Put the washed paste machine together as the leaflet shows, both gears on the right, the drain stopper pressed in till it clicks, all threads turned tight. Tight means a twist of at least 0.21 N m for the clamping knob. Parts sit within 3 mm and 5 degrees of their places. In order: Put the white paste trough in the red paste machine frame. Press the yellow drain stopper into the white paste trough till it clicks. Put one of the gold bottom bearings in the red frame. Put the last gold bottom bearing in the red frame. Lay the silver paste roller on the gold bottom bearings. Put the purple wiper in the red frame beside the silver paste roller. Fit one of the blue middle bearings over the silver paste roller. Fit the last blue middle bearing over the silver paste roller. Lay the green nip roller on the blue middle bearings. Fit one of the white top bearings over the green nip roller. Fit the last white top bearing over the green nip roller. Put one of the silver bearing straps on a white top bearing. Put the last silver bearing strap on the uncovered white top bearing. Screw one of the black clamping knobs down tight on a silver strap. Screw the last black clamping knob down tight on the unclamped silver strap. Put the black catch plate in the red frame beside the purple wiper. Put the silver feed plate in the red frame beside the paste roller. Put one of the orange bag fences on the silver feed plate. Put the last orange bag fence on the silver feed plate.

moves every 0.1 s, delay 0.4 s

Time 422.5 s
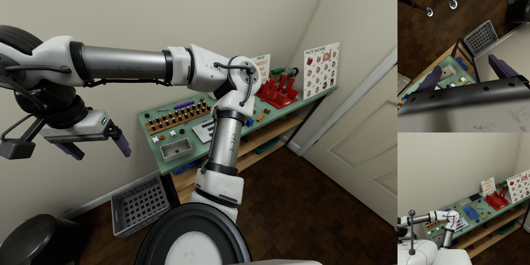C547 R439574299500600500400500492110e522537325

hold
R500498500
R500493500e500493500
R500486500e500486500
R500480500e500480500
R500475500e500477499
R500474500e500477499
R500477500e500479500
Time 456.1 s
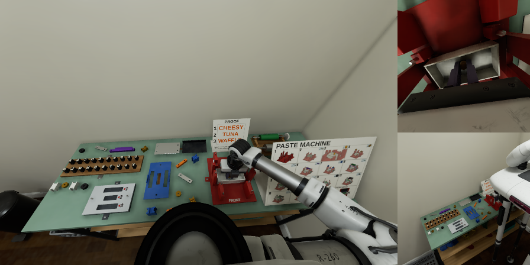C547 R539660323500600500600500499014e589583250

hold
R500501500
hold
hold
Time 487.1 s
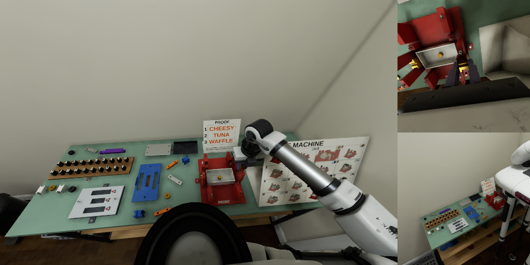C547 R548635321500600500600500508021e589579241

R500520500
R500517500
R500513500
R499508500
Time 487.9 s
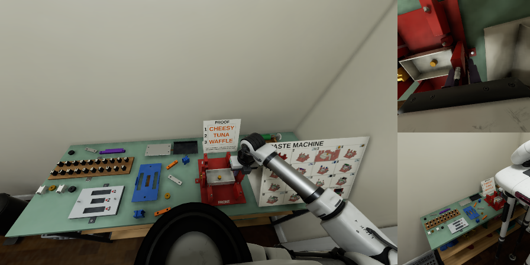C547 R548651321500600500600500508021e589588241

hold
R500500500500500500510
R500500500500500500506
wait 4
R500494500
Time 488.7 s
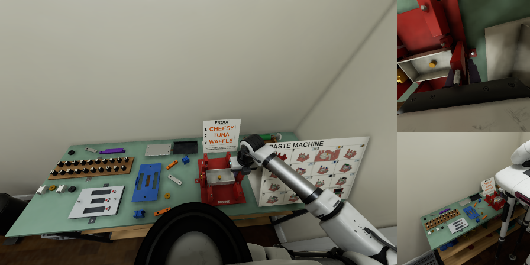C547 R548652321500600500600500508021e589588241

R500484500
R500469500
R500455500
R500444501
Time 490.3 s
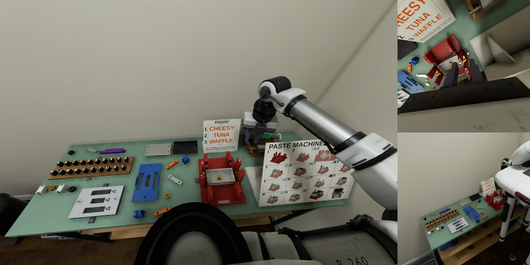C547 R556609339500600500596500472027e587558254

R547530521500539499500
R549529516500538500500
R549528512501536500500
R546526509501530499500
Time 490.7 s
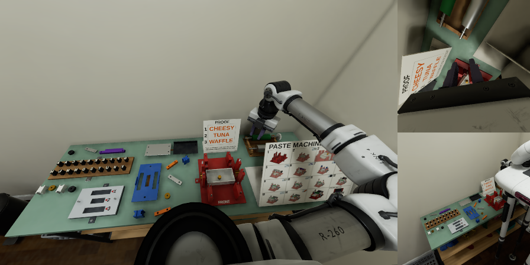C547 R570620355499600500567500426027e586561265

R540522507500521499500
R530519505500512500500
R519517503
R509512502
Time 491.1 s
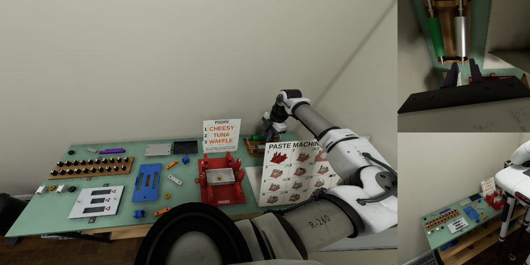C547 R590631361499600500521500402027e586567271

R503505500500500499500
hold
hold
hold
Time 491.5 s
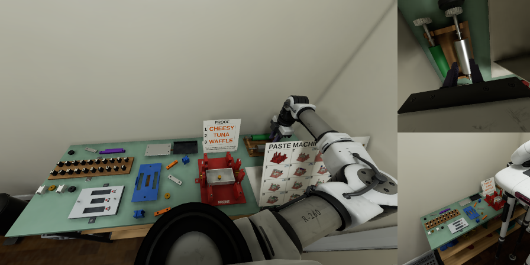C547 R600639363499600500506500400027e585571274

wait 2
Re499491501
Re497477505
R500500501e494468506
Re492468508
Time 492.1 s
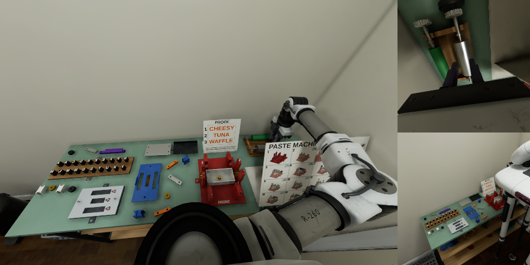C547 R601640363500600500506500400027e585572275

Re490469509
Re488469510
Re487471511
Re489478509
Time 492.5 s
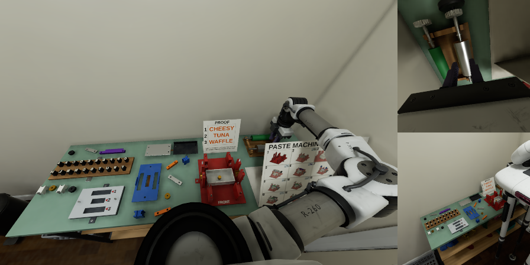C547 R601640363500600500506500400027e584565276

hold
hold
hold
R500505499500500500529
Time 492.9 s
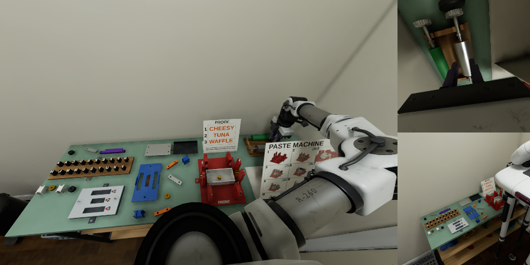C547 R601640363500600500506500400027e579552280

R500510499e505511497
R500516499e507517497
R500520500e505516499
R501523500e503515502
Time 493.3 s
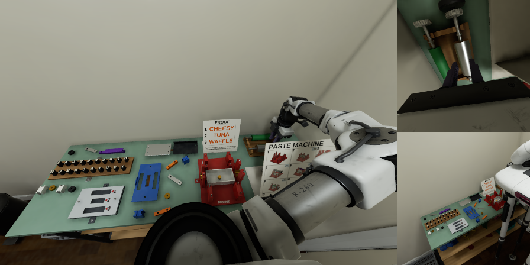C547 R601640363500600500506500400027e578549282

R500524500
R500521500
R500517501
R500513500
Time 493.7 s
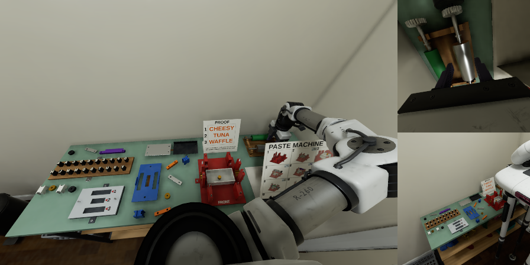C547 R601647363500600500506500400056e580555281

R500511500
R500506500
hold
hold
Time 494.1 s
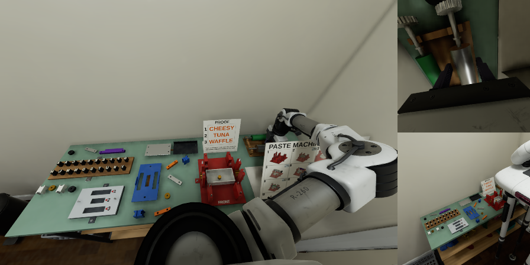C547 R601655363500600500506500400056e580560282

hold
hold
R500500500500500500478
hold
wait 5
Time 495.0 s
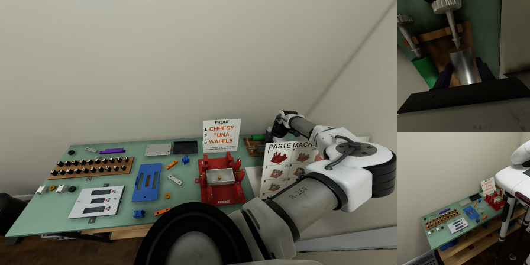C547 R601657363500600500506500400056e581561283

hold
R500494500
R500484500
R496477500
R487477498
R473479495e501485489
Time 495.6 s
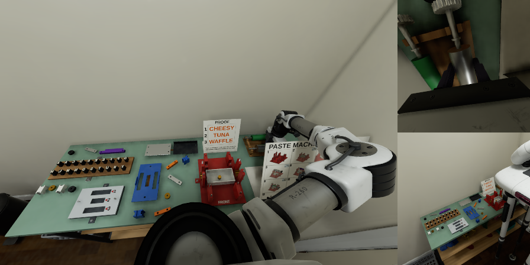C547 R601657363500600500506500400043e581561283

R459479494500499500500e501483485
R448477492e502486484
R441476491e500485486
R440475487e502491485
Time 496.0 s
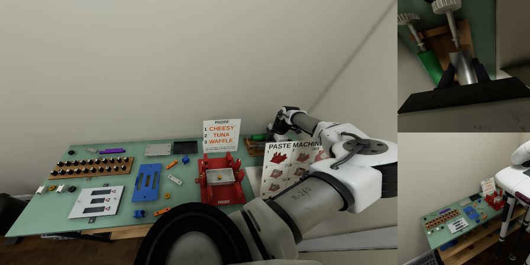C547 R599650362500600500506500400043e580556281

R442474483e505498483
R445474476e508505479
R448474470500499501500e506500478
R452475463e506501475
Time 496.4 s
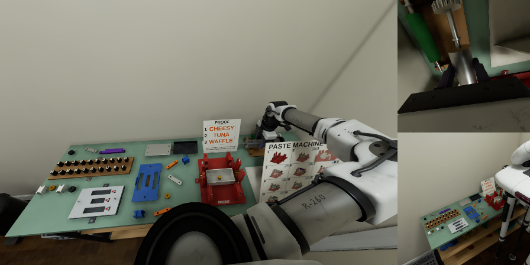C547 R579641359500600500507500400043e581550275

R457474458e504498473
R460477454e504498471
R463481452e505504472
R467491455e505506475
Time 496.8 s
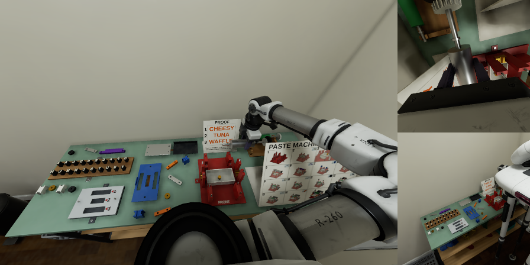C547 R556631350500600501507500400043e583550267

R474504462e502505483
R482521474499499500500e503507493
R490538487
R496546495
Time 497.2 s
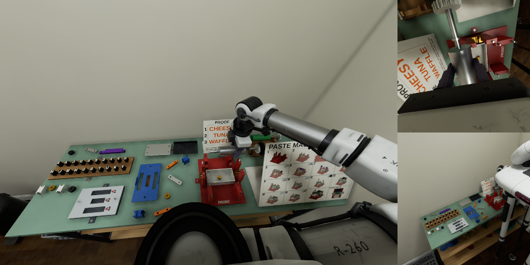C547 R539622332500600501508501400043e585549255

R499544499
R500535500
R500525500
R500515500
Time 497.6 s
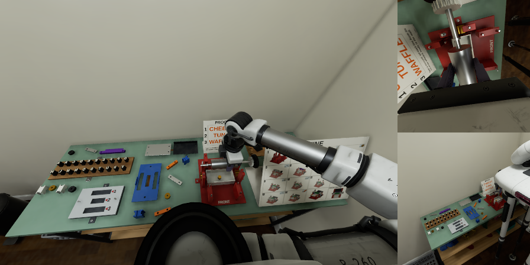C547 R531630321501600500508500400043e586553252

R500506500
hold
hold
hold
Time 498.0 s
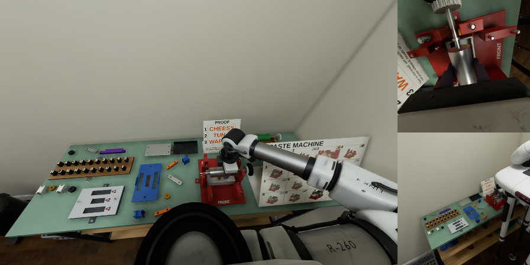C547 R530646321500600500508500400043e587561256

hold
R500499500
R500501500
R500502500
R500502500500501500500
R500502500
R500503500
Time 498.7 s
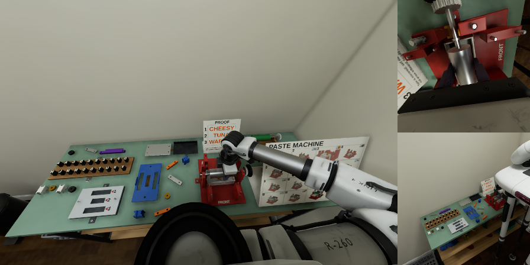C547 R530648321500600500508500400043e588562256

R500504500
R499504500
R499504499
R500506499
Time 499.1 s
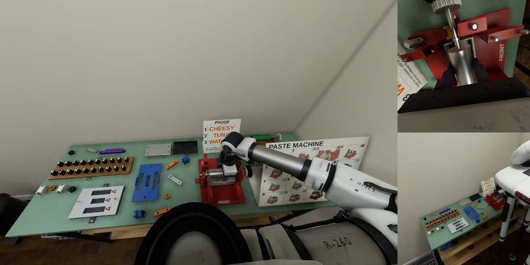C547 R531649321500600500507500400043e588563257

R500498500500500500500
hold
hold
R500499499
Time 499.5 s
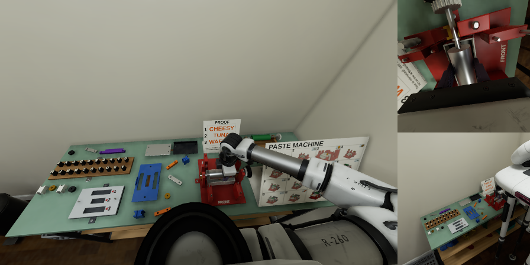C547 R531651321501600500508500400043e588563258

R500499499500500500500
hold
R500498499499500501500
R499497500499500502500
